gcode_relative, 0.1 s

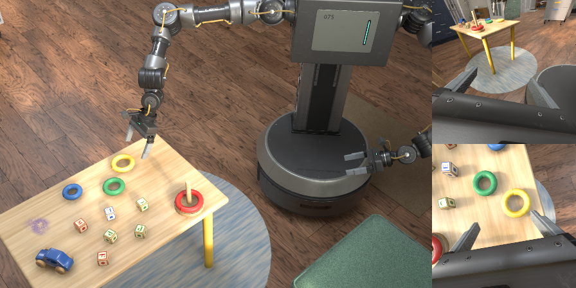R 408 -738 561, 30 -33 -89, -75 -67 0, 110. L 384 65 507, 1 -95 -33, -95 9 -31, 110. Camera 1736 -315 1896, -71 -6 -70, -9 100 0

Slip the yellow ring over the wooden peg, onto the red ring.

T1 G91 G1 X-3.3 Y-9.4 Z-6.6
